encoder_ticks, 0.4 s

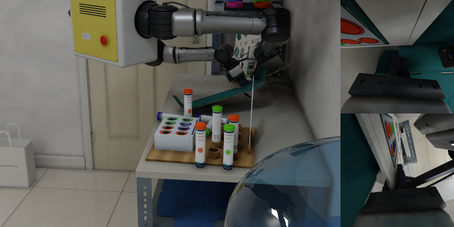R joints 91 51 -119 95 -122 -11 37, 631 -203 1061, 61 73 -31, -73 67 16, 5. L joints 53 -8 -69 66 41 -61 19, 553 -218 938, 31 -48 -82, -75 -66 10, 0. Torso joints 420. Base. Camera -1097 -1389 1528, 67 66 -34, 70 -71 0
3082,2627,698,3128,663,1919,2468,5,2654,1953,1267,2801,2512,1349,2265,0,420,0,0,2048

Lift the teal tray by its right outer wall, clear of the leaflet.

3065,2631,734,3132,677,1964,2444,0,2653,1951,1269,2793,2528,1348,2253,0,420,0,0,2048
